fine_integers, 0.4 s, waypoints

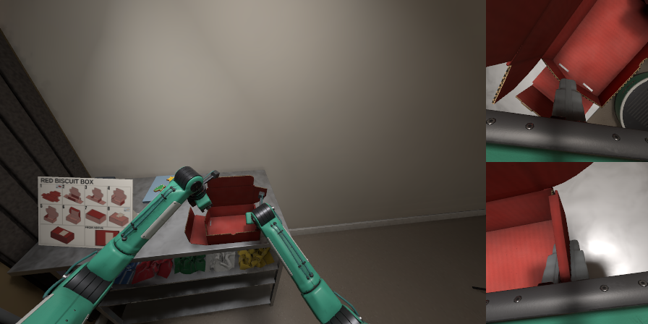R 666 -127 886, 57 0 -82, -1 -100 -1, 9. L 647 90 1022, 31 -15 -94, -86 -47 -21, 0. Base. Camera 144 -9 1545, 85 -9 -52, -11 -99 0
66589,-12749,88616,-29941,192,-9413,946,64709,8984,102178,-26054,16054,-5482,0,0,0,0

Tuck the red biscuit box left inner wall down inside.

66526,-12992,87803,-29841,172,-9824,789,67874,8174,103849,-27187,12468,-7955,0,12,0,3
